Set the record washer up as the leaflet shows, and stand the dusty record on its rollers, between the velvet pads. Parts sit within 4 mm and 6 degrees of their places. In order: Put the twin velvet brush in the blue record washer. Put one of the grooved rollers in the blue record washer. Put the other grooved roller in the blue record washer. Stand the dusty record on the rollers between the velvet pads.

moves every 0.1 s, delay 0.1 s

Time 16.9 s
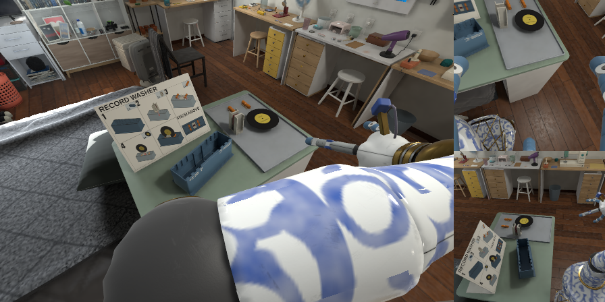C548 R566581329490566574596526490142t500418647i571541647m429541647e495534259

hold
B500497500
B502491502
B504482503
B505473504
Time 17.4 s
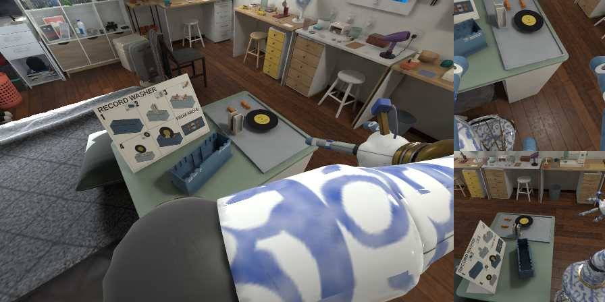C548 R566581329491566574596525490142t500418647i571541647m429541647e494534258

B506465506
B507458508
B509452508
B510447509
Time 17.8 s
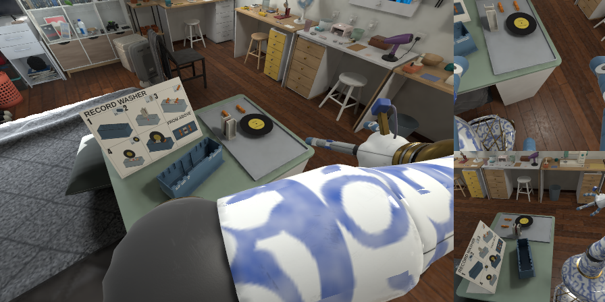C548 R566581329490566574596525490142t500418647i571541647m429541647e495534260

B510444510
B511442510
B511442509
B510444509
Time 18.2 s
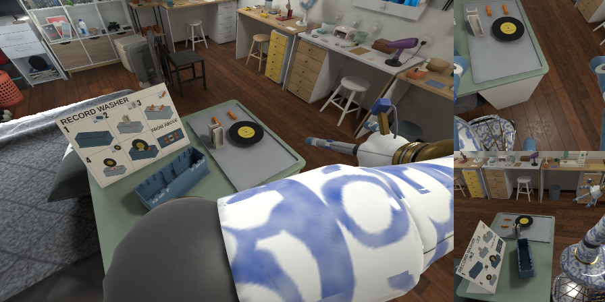C548 R566581329490566574596526490142t500418647i571541647m429541647e495534259

B510446509
B509451508
B508456508
B507463507
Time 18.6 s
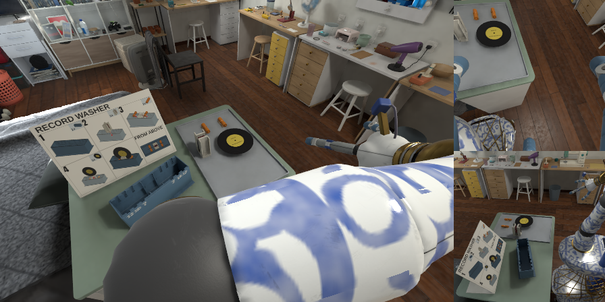C548 R566581329490566574596526490142t500418647i571541647m429541647e495534259

B505471505
B503479503
B502488502
hold
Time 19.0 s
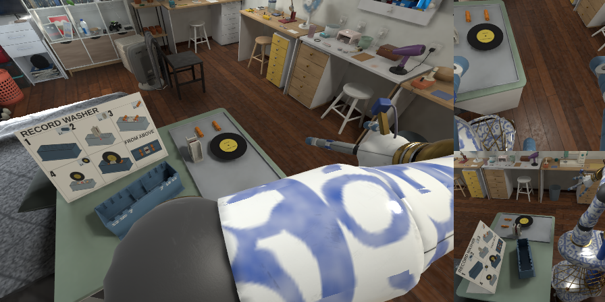C548 R566581329490566574596526490142t500418647i571541647m429541647e495534259

hold
hold
hold
hold
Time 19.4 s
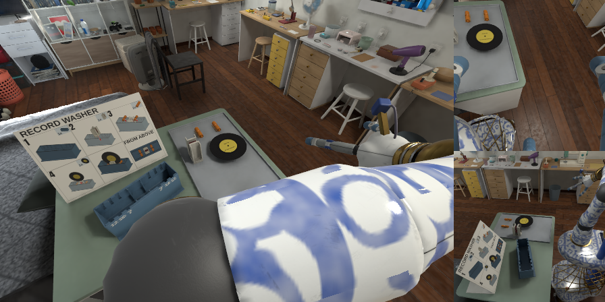C548 R566581329490566574596526490142t500418647i571541647m429541647e495534259

hold
hold
R491505509500497498500t500502500i498499500m502499500
R480510519500494496500t500508500i493496500m507496500
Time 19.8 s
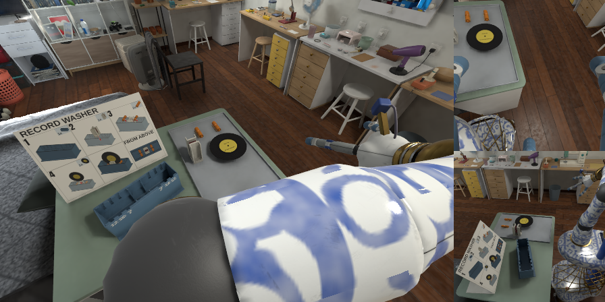C548 R563583331489567574597524493142t500419647i569540647m430540647e494535259

R471515527500491494500t500512500i490494500m510494500
R465518533500488493500t500511500i491495500m509495500
R461520537500487492500t500508500i491495500m509495500e497503494
R460521538500487492500t500506500i491495500m509495500e500501496
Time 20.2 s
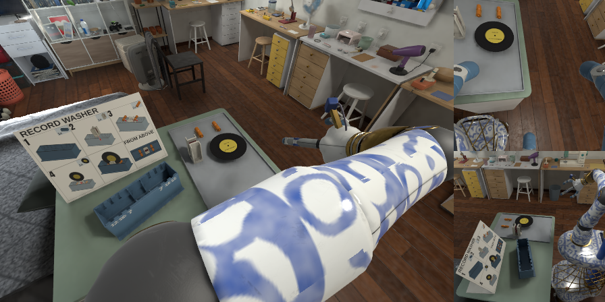C548 R550590344485568572599514508120t500432647i559534647m441534647e492536255

R458521538500487492500t500505500i491495500m509495500e505499497
R457521537501486492500t500505500i491495500m509495500e506497502
R456521536501486492500t500507500i491495500m509495500e504496509
R455522535500486492500t500507500i491494500m509494500e511494509
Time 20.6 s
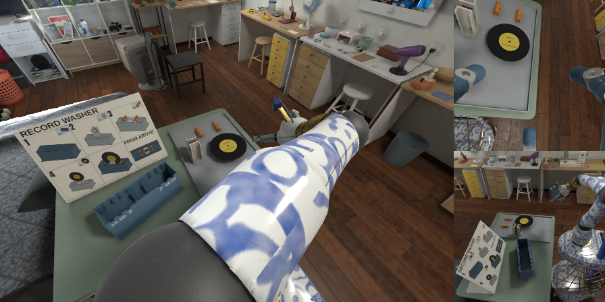C548 R531600360479571568596502528099t500439647i548528647m452528647e494535257

R454522533501486492500t500508500i492495500m508495500
R454521531501486492500t500508500i496498500m504498500
R452521530501486492500t500508500i497498500m503498500
R450522530501486492500t500508500
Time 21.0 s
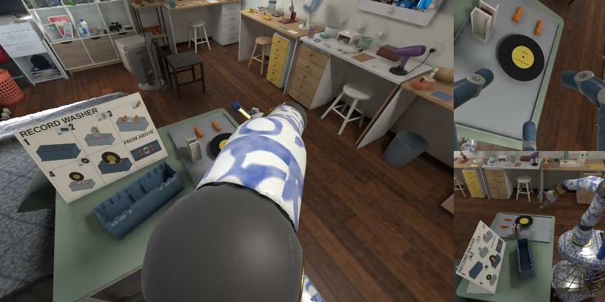C548 R510610373475574562588490547082t500449647i542524647m458524647e503532263

R450522528501487492500t500504499i489494498m511494498
R451520525500487492500t500501500i499500500m501500500
R455518521500488493500t500501500i501501500m499501500
R460516519501489494500
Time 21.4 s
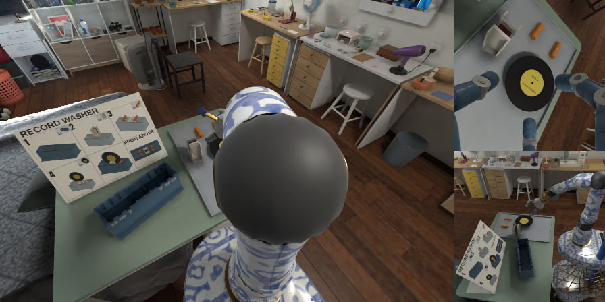C548 R489620383474578557575480563074t500453647i538522647m462522647e512529279

R463514517501490495500
R464512517501491496500
R464512517501491496500
R466514515500492496500
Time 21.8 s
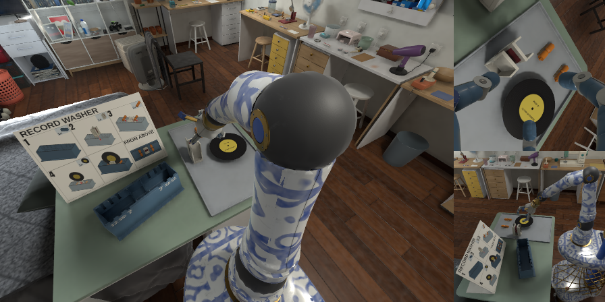C548 R474625390472580554563473573076t500454647i540523647m460523647e520530296

R471514513500493496500
R480510510501495497500
R490504505501497498500
hold
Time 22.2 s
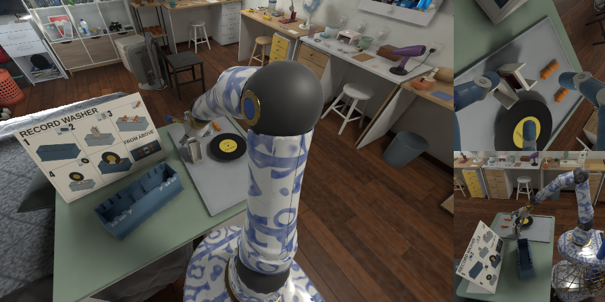C548 R465630394472581551556470577076t500454647i540523647m460523647e517533305

hold
hold
R500500500
Rt500502500i499499500m501499500
R500503500496500499500t500505500i496497500m504497500
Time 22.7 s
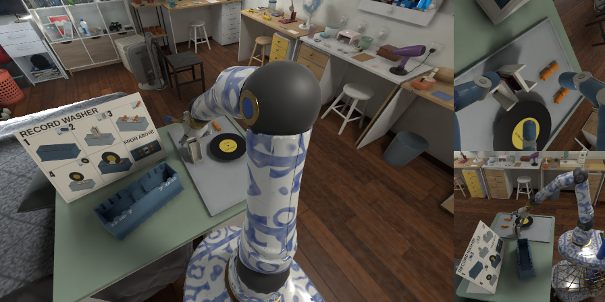C548 R465630394472581551556471578075t500455647i540523647m461523647e517533305

R500508501492500496500t500502500i498499500m502499500
R501512501490500494500t500510498i487492497m513492497
R500512501489500494500t500502500i498499500m502499500
R500513501488500494500t500511498i487493497m513493497
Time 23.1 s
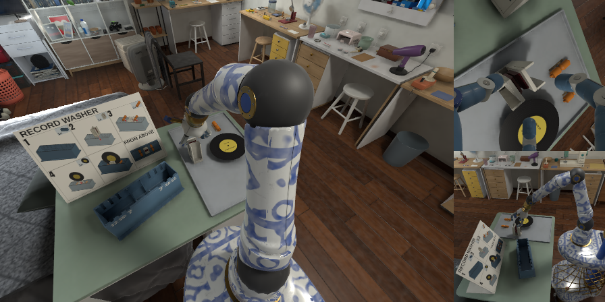C548 R465634394478589540554477581058t500462646i532518645m469518645e516536312

R500515502489500494500t500497501i504503501m496503501
R499517503492500495500
R498519504495500497500
R498519504t500498500
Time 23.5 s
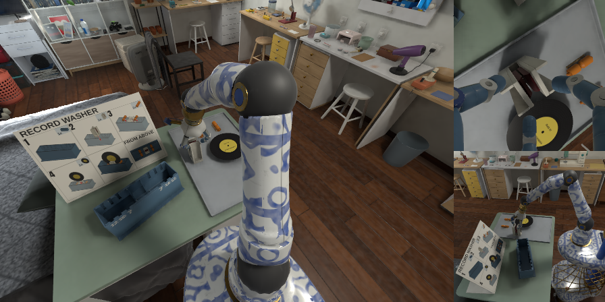C548 R465642395485595528552484584064t500459647i534520646m466520646e514541321

R498517504499500500500
R498510502
R499503501
hold
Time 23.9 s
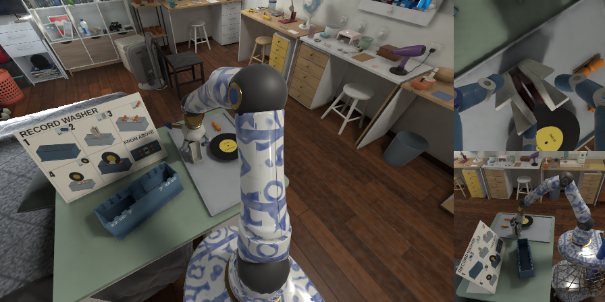C548 R464647396485595527552485584066t500459647i535521646m465521646e513543325

hold
Rt500502500i499499500m501499500
Rt500507500i494496500m506496500
Rt500512500i490494500m510494500
Rt500504499i495497499m505497499
Rt500501500i499500500m501500500
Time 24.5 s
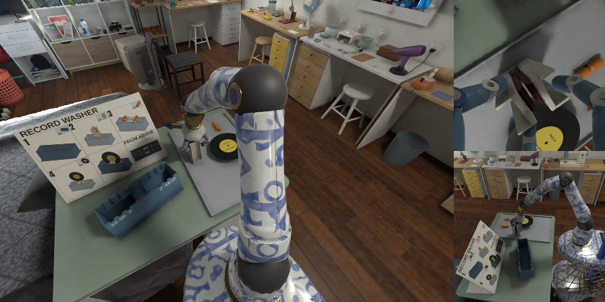C548 R464647396485595527552485584051t500467647i529517646m471517647e513543325

Ri497499500m499500500
Rt500505499i496498499m505497499
Rt500510498i490494497m511493497
R500499500t500513496i486491494m516490494
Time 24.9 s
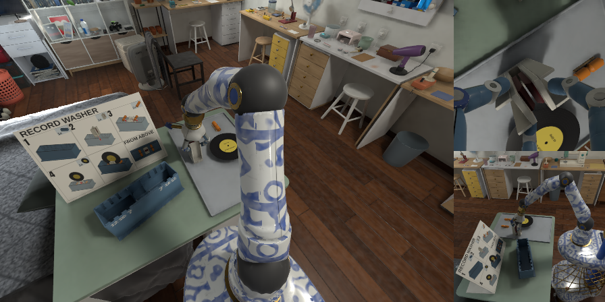C548 R464647396485595527552485584046t500468646i525515645m472517646e513543325

R500490500i488493495
R500478499i489494496
R497464495502499501500
R493453489505499503500
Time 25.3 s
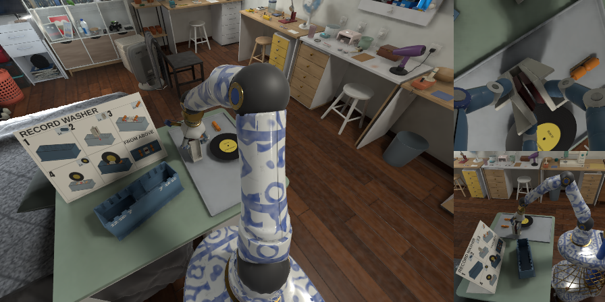C548 R464640396484595527552485584044t500469646i523514645m473517646e514540320

R485453477509497507500
R477458465513494510500
R472464457515493511500
R470470454515493511500
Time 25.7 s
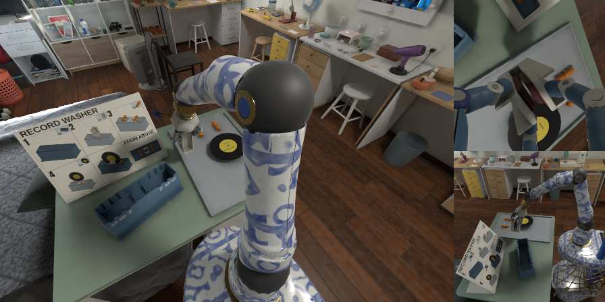C548 R456621384472587541549477584044t500469646i523514645m473517646e515530295

R468477453511493508500t500511496m513489494
R466483451506493504500
R464491450499492499500
R463499450494491494500
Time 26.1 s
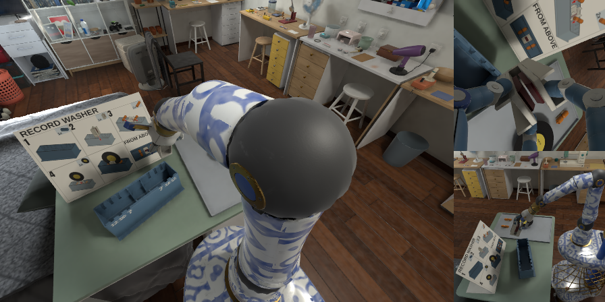C548 R442612363459577548543469585044t500469646i523514645m473516646e513529275

R463505453490492490500
R465509455487493488500
R474512467489495491500
R483515480493497495500e502503543
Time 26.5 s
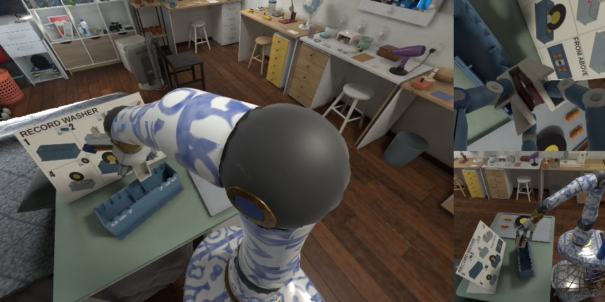C548 R427615342468589533529476593044t500469646i523514645m472516646e512529284

R491511490496498498500
hold
R499500499
hold
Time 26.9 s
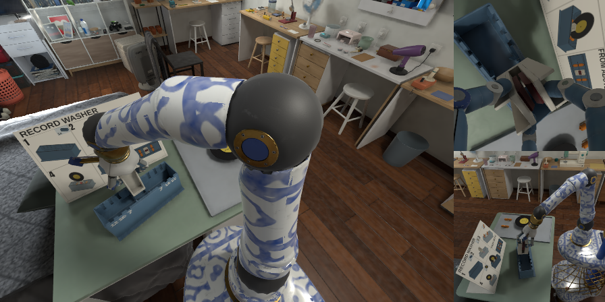C548 R424619338470591528526480594044t500469646i523514645m472516646e512530292

hold
R501501500
R502503500500499500500
R503504500
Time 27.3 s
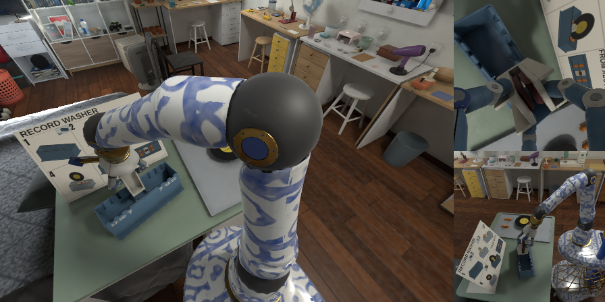C548 R424619338470591528526480594044t500469646i523514645m472516646e512530292

R503505499499499500500t500512496i491495497
R503505499
R502504500
R501504500500499499500
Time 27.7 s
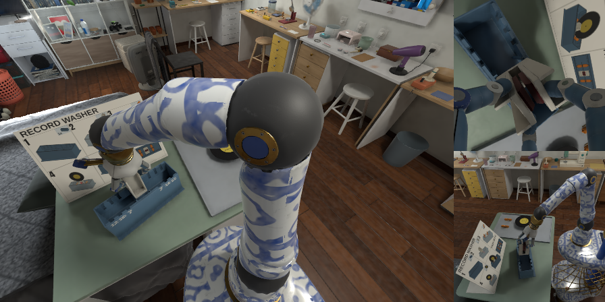C548 R426622338470592526525481595044t500469646i523514645m472516646e512530292

R501505499
R502505499500500500500
R503503498
R501503499499500500500
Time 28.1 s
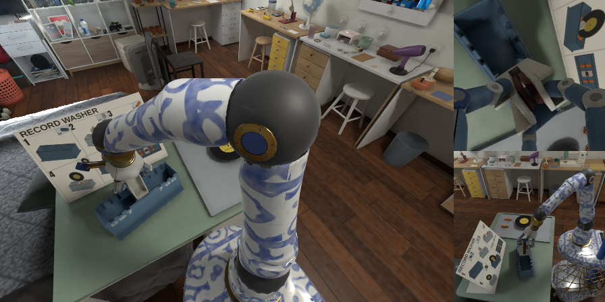C548 R426624338470592526524481595044t500469646i523514645m472516646e512530293

R498503501498500498500
R497504502497500497500m513489495
R498504502497500497500
R499503502
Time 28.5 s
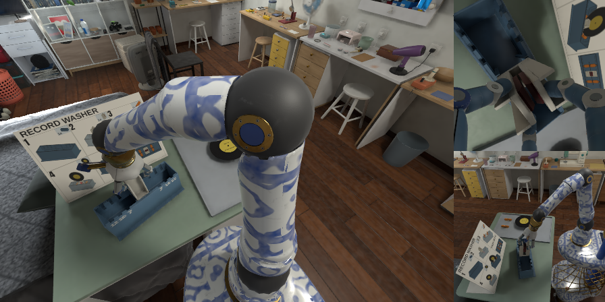C548 R426626338473593523523483596044t500469646i523514645m472516646e511532299

hold
hold
hold
hold
R499503501499500498500
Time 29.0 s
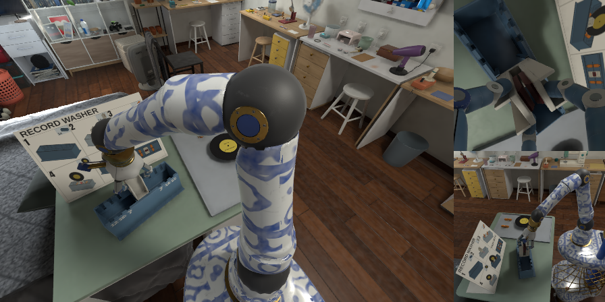C548 R425626338474594523523483596044t500469646i523514645m472516646e511532300

R497508502497500497500
R497515503497500497500e495508523
R498520502i492494497e493508520
R499526499e491507516
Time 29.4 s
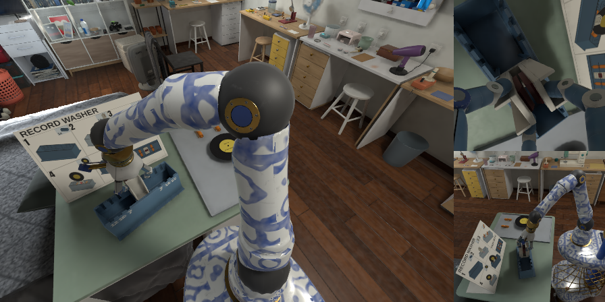C548 R425631339477595520523485596044t500469646i523514645m472516646e508535309

R500530498e490507513
R501526499
R502521498
R502515498499500500500
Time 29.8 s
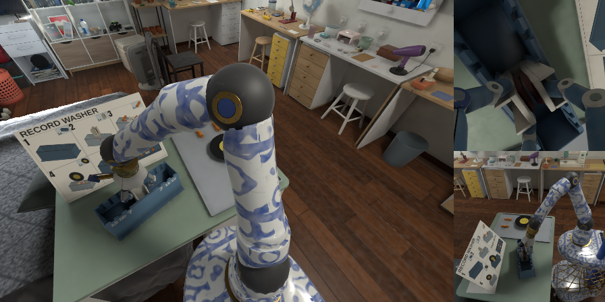C548 R424643339477595520523485596044t500469646i523514645m472516646e504538313

R502510498
hold
hold
R500499500
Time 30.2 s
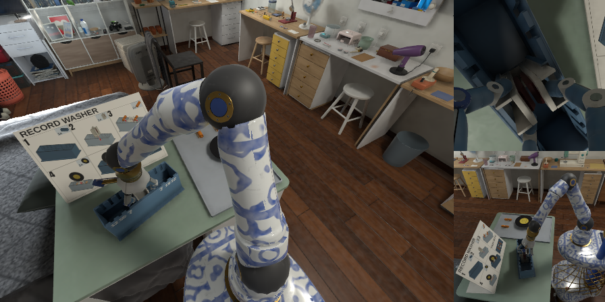C548 R425647339477595519523486596044t500469646i524514645m473516646e503539314

hold
hold
Ri492494497m513488494
R500499500
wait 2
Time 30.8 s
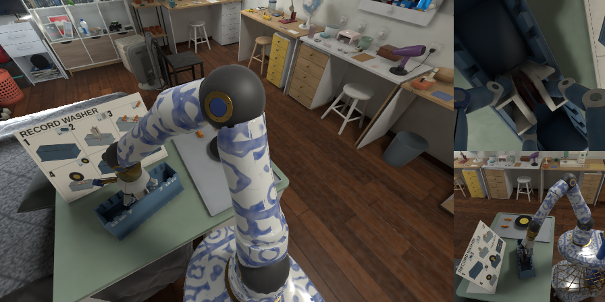C548 R424647339477595519523486596044t500469646i524514645m473516646e503539315

hold
Rm513489494
Rt500505499i496497499m506494498
Rt500499500i500500501m500500501
Ri501501500m499500500
Rt500499500i501501500m499501500
Rt500498499i502501499m498501499
Rt500497500i503501500m497501500
Rt500497500m497501500
Rt500497500i502501500m499500500
R502494499
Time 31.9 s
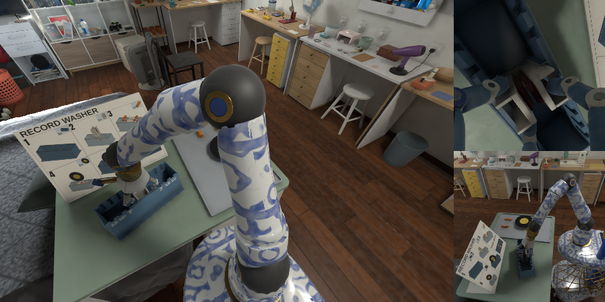C548 R424647339477595519523486596053t500464646i527516646m469518646e503539315

R504484497
R509474503502502501500t500501500
R515468516505504504500i502502500
R522473530507506506500i503502500
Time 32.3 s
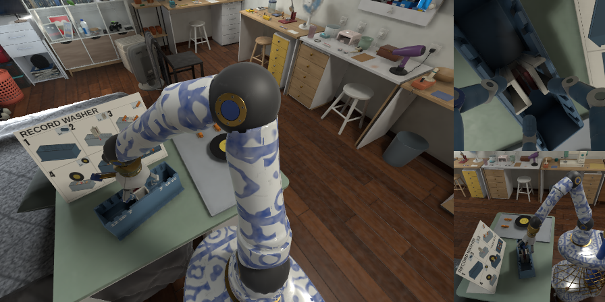C548 R428636342475594523526483595054t500464646i528516646m469518646e509534306

R527484542509509508500
R529491550511510509500t500499501i502501501m499500501
R530492551511511509500i502501501
R530493551510511509500m499500500
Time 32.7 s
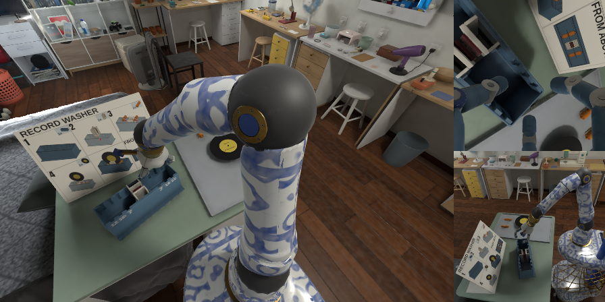C548 R440631363468586540542475587057t500463647i531518646m468518647e514531298

R530496551510511508500
R530498551508511506500
R530500551505511505500e502505518
R530503552503512503500e504508526
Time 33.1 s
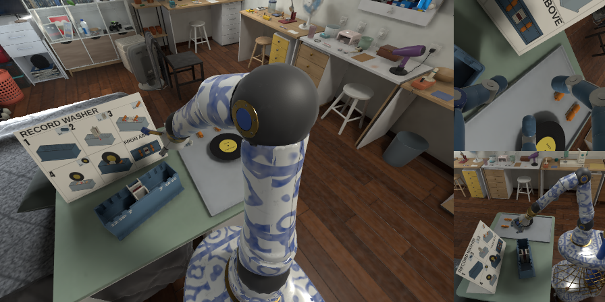C548 R452630386467577554559471576058t500463647i532519647m468518646e515532303

R530506553500512501500e504511530
R529508553498512500500e507514535
R529511552496512499500
R530514552493512497500
